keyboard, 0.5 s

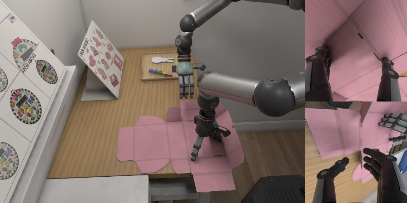R 101 793 1098, -1 86 -51, 7 -51 -86, 36, tips 0 -27 145, 23 26 146, 0 26 146, -23 26 147. L 158 873 844, 0 100 1, -67 0 -74, 126, tips 0 76 145, 23 -75 146, 0 -74 147, -23 -75 147. Base. Camera 890, -4 60 80, 100 6 0

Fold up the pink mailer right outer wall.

R> d88 f25 w56 k5 q1 j2 L> x8
